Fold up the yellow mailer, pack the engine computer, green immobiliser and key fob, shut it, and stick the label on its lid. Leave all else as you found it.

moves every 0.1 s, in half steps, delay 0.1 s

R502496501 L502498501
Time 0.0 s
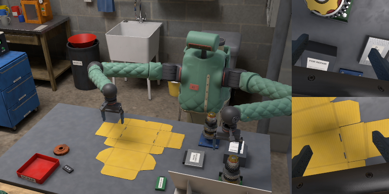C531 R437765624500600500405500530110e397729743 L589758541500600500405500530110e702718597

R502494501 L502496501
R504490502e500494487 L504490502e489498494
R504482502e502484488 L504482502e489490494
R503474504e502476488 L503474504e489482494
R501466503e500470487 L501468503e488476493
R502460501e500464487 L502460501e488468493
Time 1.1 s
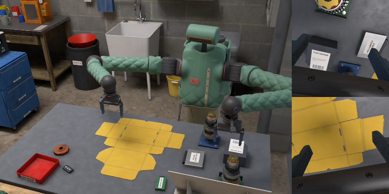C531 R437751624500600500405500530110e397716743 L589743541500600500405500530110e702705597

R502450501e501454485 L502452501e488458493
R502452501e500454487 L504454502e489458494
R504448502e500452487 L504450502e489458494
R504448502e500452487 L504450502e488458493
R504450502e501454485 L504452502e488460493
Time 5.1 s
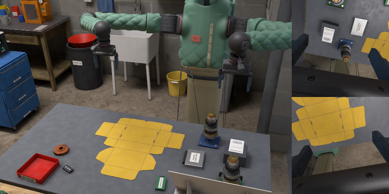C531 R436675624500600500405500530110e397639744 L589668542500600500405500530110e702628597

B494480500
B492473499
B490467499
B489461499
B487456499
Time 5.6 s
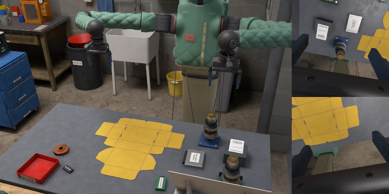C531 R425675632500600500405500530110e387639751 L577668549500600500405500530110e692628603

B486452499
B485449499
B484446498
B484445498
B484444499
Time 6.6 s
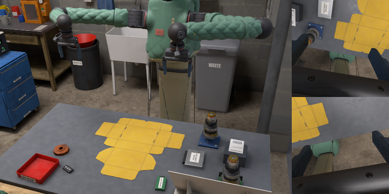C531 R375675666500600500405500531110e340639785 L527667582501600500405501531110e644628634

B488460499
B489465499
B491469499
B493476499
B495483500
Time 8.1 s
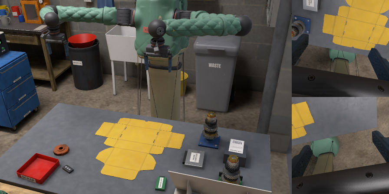C531 R355675680500600500405500531110e318639800 L507667595501600500405500531110e621628649

hold
hold
R504498502
R507500499499502497500
R515504497498504495500
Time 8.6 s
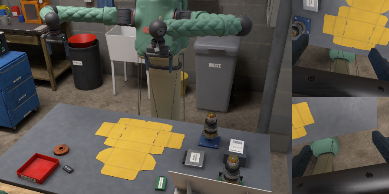C531 R356675680500600500405500531110e318639800 L507668595500600500405500531110e622628649

R524510490498508492500
R534514484499510488500 L504498502
R542518477500512484500
R551522473499516481500
R559526470499520477500e504504459
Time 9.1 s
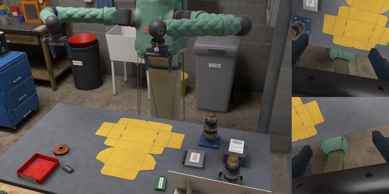C531 R363680675511599499409511540110e318640797 L507668595500600500405500531110e622628649

R564526469501524473500e504502459
R572526468502528471500e505510453
R581530464504530468500e506516446
R588532459508534464500e506514446
R592530456513540459500e507516445
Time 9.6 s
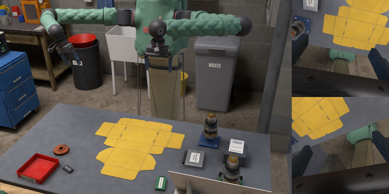C531 R382688666535593496426531560110e319642789 L507668595500600500405500531110e622628649

R597528455516544457500e508522443
R596528452519546456500e510530439
R600528449524550451500e513536434
R597524446531554451500e513534439
R596524445536556449500e515538433
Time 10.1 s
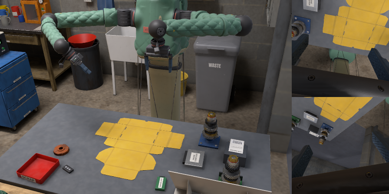C531 R406697653567574490474536589110e320648778 L507668595500600500405500531110e622628649

R591526440543558446500e517544434 Le486508492
R588530434549562442500e520550433
R581538430555564443500e523556433
R574540426563564443500e525554432
R567554429568564441500e528562435
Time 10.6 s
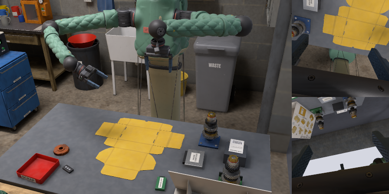C531 R426704638585546475529498596110e324658764 L507668595500600500405500531110e622628649

R562568436572562441500e531564435
R562584445576558443500e535570435
R567606456582556444500e537572436
R569618469585552448500e541570436
R568632480587552449500e545572438
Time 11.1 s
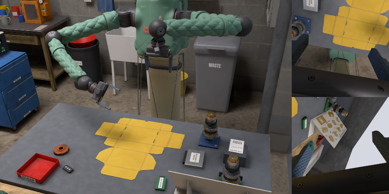C531 R445728621583527451547418534110e331672750 L507668595500600500405500531110e622628649

R560632482586556451500e547572441
R539624473585564452500
R503602456576572455500
R465570443566576461500
R438554442559578466500
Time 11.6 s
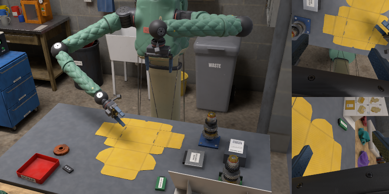C531 R454759612563538432500413452110e341689738 L508668595500600500405500531110e622628649

R428544448556578469500
R428548466553576469500e525528479
R431552481550574470500e525526479
R437552495548570474500e525526479
R442550507547568475500e525526479
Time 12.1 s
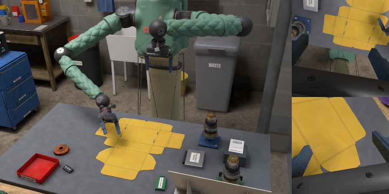C531 R436773601527562426439452438110e346697736 L508668595500600500405500531110e622628649

R445546518546566477500
R449540527544560481500
R455534533541556483500
R464526537540554485500e519520485
R469522540539550487500e521524486
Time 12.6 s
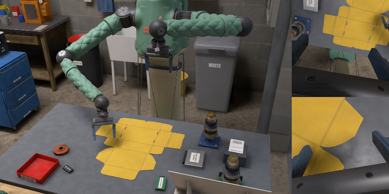C531 R423784607504585448405487471110e348701735 L508668595500600500405500531110e622628649

R477518542535544489500e520524488
R481514544532540490500
R485510544532538492500
R489506542529532493500
R493504539526528494500
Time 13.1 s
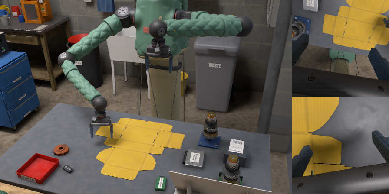C531 R417789617498597476400500507110e351705734 L508668595500600500405500531110e622628649

R493500535523524494500e516518491
R495498531521520495500e517520489
R497498528518516496500e517518489
R499496522514514499500e516510488
R499496518510510498500
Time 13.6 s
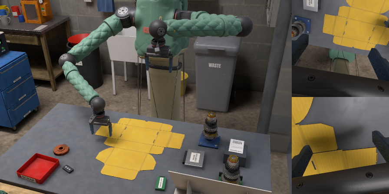C531 R416790624500600494403501525110e352708734 L508668595500600500405500531110e622628649

R501498512507506499500
R501498507
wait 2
R499496502
hold
R498496504
R498494504
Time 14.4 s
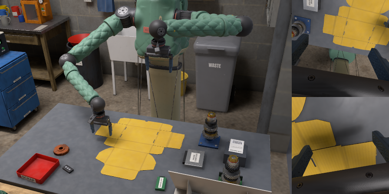C531 R416789627500600500404500530110e352708734 L508668595500600500405500531110e622628649

R498494504
hold
hold
R501496503500500500460 L500504504500500500460
R501496503500500500460 L503544504500500500460
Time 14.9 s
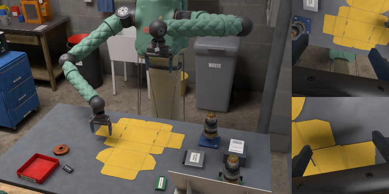C531 R416789627500600500404500530110e352708734 L508668595500600500405500531110e622628649

R501498503500500500460 L505586503500500500460
R499498502500500500460 L507612504500500500460e497552489
R499498502500500500460 L507614504500500500460e496548491
R499496502500502500460 L507612504500500500460e498552492
R501496503500500500462 L506612506500500500460e496558491
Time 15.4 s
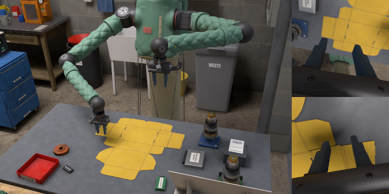C531 R416789627500600500405500530038e352708734 L509689595500600500405500531047e624637648

R501496503 L507612504499500502471e490552490
L507612504
L507608504
L507612504
L505610503498498499500e482550491
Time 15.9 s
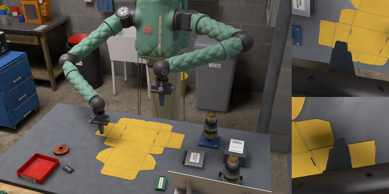C531 R416789627500600500404500530000e352708734 L511723595500600500405500531000e626650648

L505610503e478548490
L505610503e477556492
Re512502491 L506612506e477558492
L508614506e474558493
L507612504e474558493
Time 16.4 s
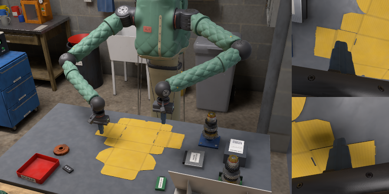C531 R416788627500600500405500530000e352707734 L513750596500600500405500530000e624662647

L505604503e470554493
L507610504e469560495
L507610504e466562495
L504604505e465560497
L503564504e472542497
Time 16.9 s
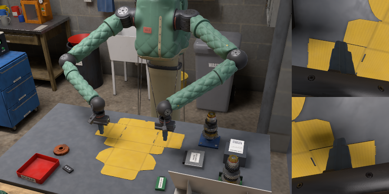C531 R416789627500600500404500530000e352708734 L515784596500600500405500530000e620676647

L501520503e480518496
hold
hold
hold
hold
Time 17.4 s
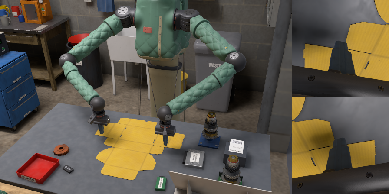C531 R416789627500600500404500530000e352708734 L515789596500600500405500530000e619680647

R499498502 L499494502
hold
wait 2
L498494504
Le490528502
hold
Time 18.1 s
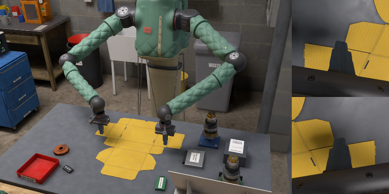C531 R416789627500600500404500530000e352708734 L515789596500600500405500530000e619680647

Le490526502
hold
hold
hold
hold
R504544500498502499500 L501544503502498501500
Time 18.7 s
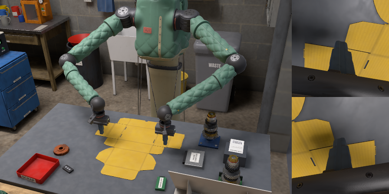C531 R416789627500600500404500530000e352708734 L515789596500600500405500530000e620684648

R510586498 L502584501
R509578500e535536482 L503578504
R503534499 L498534499
R499512502 L499512502
R501512507 L500508504
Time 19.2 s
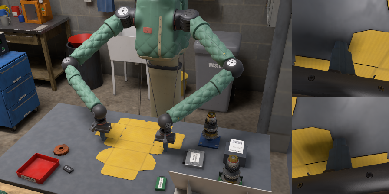C531 R417802626500600500405500531000e356714733 L515803596500600501404499530000e616691649

R500508504 L501506507
hold
hold
R508504502 L494502508
R513498500 L485498510e475502491
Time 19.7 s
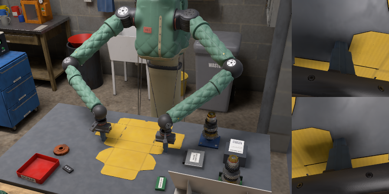C531 R417803626500600499405500530000e356714733 L515803596500600500404500530000e616691649

R516496500 L485494510e477502492
R509490500 L489488508
R509478500 L489476508
R510464498 L486464509
R517456498 L484456509
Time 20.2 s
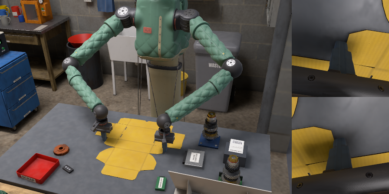C531 R419802626499600500405499531000e357714732 L514802596501600500404501529000e615690648

R517462498 L484462509
R504492502 L497492505
R487524507 L512524499
R485538508 L514536499
R493530505 L507530499e480520499
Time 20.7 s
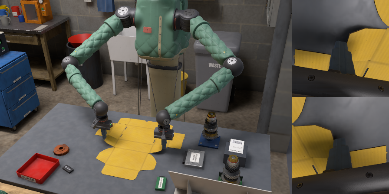C531 R419798626500600500405500530000e356713733 L513798597500600501404500530000e616689648

R504516502498500495500 L498516504500500504500e481514497
R510502498496500491500 L490500506502500510500
R512486499493500480500 L489486508506500519500
R514474499489500469500e491510520 L485474508509500530500
R520468497488500464500 L479468509511500538500
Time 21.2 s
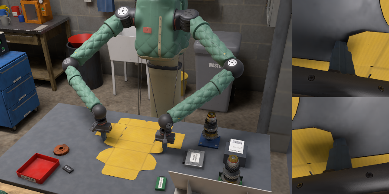C531 R419802626507600498405507530000e355716736 L513802597493600503405493529000e618691650

R525466495489500462500 L474466511511500538500
R533470493489498462500 L468470512511500538500
R540476490488500464500 L459474517512500536500
R552480483490500472500 L444482520510500528500e485530503
R563480479494500481500 L432480520504500518500e466522491
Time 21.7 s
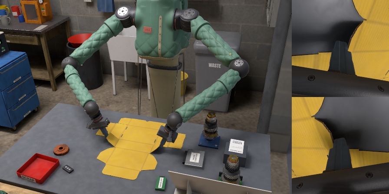C531 R426794624538591488413540528000e352720744 L507794599461591513413459527000e627696656

R573482478497500494500 L425482526501500507500e450512480
R571492482500500504500 L429490526499500497500
R566506483502500510500e548504440 L435506524497500489500
R557522483503500511500 L442522523496500486500
R541534488504500514500 L455532517496500486500
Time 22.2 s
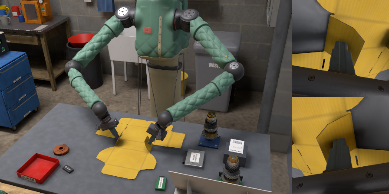C531 R442792619543589486415545527000e360723736 L491792603456589514415454526000e618697652

R528538495504500514500 L471538512495500488500
R514528499503500511500 L486528506496500491500
R506516501 L494516508497500494500
R501504503501502503500 L498504504
R498498504 L500498504
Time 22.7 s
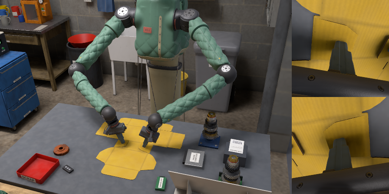C531 R450800616533594490411535528000e367724729 L482800606467594510411465528000e608699649

R490478506501500503500 L509476500500500496500
R477454508502500508500 L521454495498500490500
R456444515505500516500e481458485 L542444489495500484500e505458487
R439454524507500524500 L560452485492500477500e505454487
R424472527510500528500 L575470479490500472500e501462489
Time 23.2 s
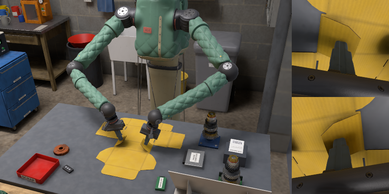C531 R445793618527596491409528529000e363719728 L487794605473596509408472528000e610693647

R420486534510500528500 L583486481491500470500e504468493
R432494563508500523500 L591496513493500476500
R452496594505500516500 L592494549496500482500
R466494614504500514500 L592494574498500487500
R481496615504500509500 L580494584498500492500e559490525
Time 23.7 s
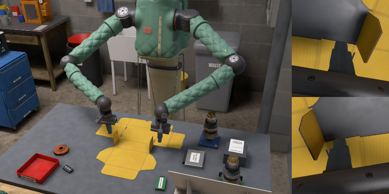C531 R428790631505600498405506530000e353710735 L509790606495600502405494529000e621684649

R498500613e468498551 L565500594498500495500e550494525
R514506614503500504500e474502549 L553504601498500495500e546502525
R526506612e481508544 L541506606e539508525
R532508613e483512545 L536506610e537508524
R535506608e484512542 L534506609e535508523
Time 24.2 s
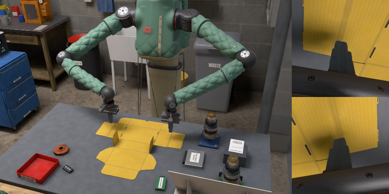C531 R428791661500600499405500530000e342710751 L526790631500600500404500529000e638682657

R534506602e489514537 L531504603
R521502566e495510522 L517500566
Re500504504 L506500526
hold
L498500499
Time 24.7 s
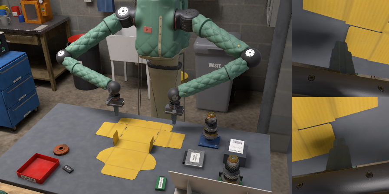C531 R435792681500600499405500530000e339712760 L532791650500600500404500529000e645683663

hold
hold
hold
R500496504 L500496504
hold
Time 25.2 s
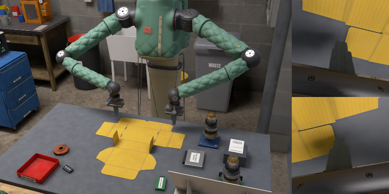C531 R434792680500600500405500530000e339712760 L532792650500600500404500529000e645683663

hold
hold
R501536503 L503536504
R502568505498498499500 L504568505500502500500
R502562505 L503560504
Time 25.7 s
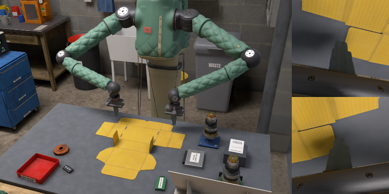C531 R434792680500600500405500530000e340713760 L532792650500600500404500529000e645684663

R502528501 L499528502
R506508501500500500500 L494508503
R513500500 L489500508
R512496499 L487494507
R507490499 L491490504
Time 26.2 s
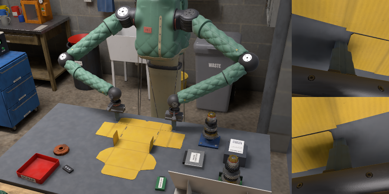C531 R436803681500600500404500530000e342717760 L531803651500600500405500530000e642689662

R507478499 L490478506
R512466499e500488484 L487466507e491486491
R517458498 L482458508
R517462498 L483462507
R504492502 L498492504
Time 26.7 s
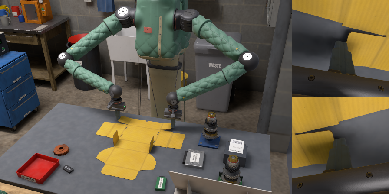C531 R437797680499600500405499530000e342715758 L530798651501600500405501530000e642686661

R487524507 L513522498
R485538508 L513536498
R494530503 L506530501
R502516501497500496500 L496516503501500503500
R509502500496500491500 L491500504502500508500
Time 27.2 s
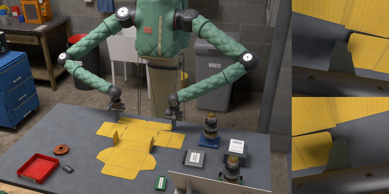C531 R436802681500600500404500530000e342716760 L531802651500600500405500530000e643688662

R512488499493500480500 L487486507507500520500
R514474499489500469500 L486474509510500532500e533490522
R520466497489500462500 L481468510510500537500e537488524
R525466495489500462500 L475466512511500538500e532494524
R533472493489498462500 L467470514511500538500e524500519
